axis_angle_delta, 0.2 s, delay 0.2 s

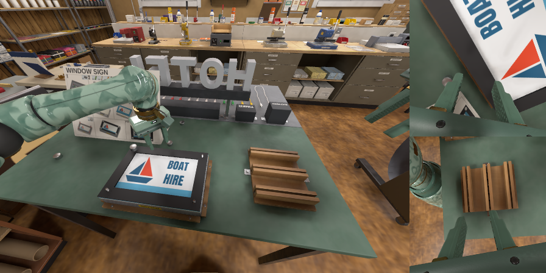R 399 -365 275, 1 44 -90, 100 0 1, 35. L 515 165 97, 0 1 -100, -64 77 1, 46. Base. Head 0 44. Camera 181 0 450, 72 0 -70, 0 -100 0

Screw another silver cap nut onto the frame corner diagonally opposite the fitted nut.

right position: 0.0 0.0 0.0
left position: 6.9 -0.9 -1.4; rotation: 0.00 -0.01 1.00 37.6
base: 0.0 0.0 0.0
